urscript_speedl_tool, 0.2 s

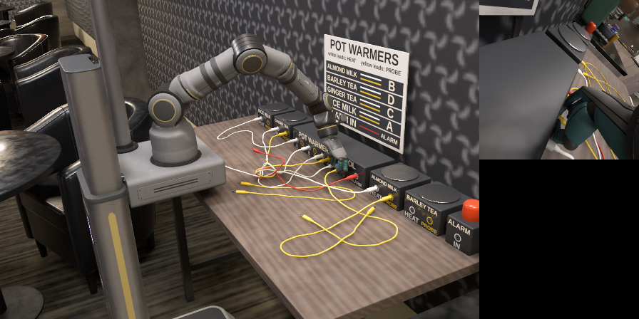R 257 668 1395, 0 98 19, 31 18 -93, 2, tips 13 28 90, 15 49 93, 6 38 53. Base. Camera 1513, -3 40 92, 100 7 0

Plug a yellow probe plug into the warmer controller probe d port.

speedl(in_tool([-0.001, -0.002, -0.001, 0.00, 0.00, 0.00]), a=5)
rq_move(235)
set_thumb([-0.002, -0.019, 0.001])
set_index([-0.004, 0.025, -0.002])
set_middle([0.000, 0.000, 0.000])
set_base([0.000, 0.000, 0.00])
